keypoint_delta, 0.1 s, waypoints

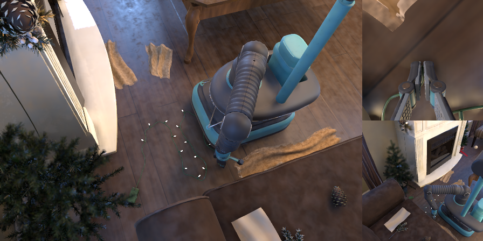R 302 1515 526, 16 99 -7, -38 0 -93, 3. Camera 1532, 4 89 46, 100 -5 0

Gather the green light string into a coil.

R499501501500499493504499502
